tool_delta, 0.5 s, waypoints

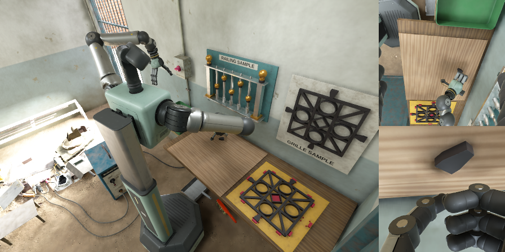R 176 996 1098, 47 79 40, -65 0 76, 0, tips 0 0 145, 23 11 108, 0 11 108, -23 11 108. L -247 570 1269, 17 98 -7, 74 -8 67, 126, tips 0 76 145, 23 -74 147, 0 -74 147, -23 -74 147. Base. Camera 1058, -6 63 78, 100 10 0

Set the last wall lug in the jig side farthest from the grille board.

R500500500500500500607t500429502i500586526m500556540r500581529 L500500500 B500500500
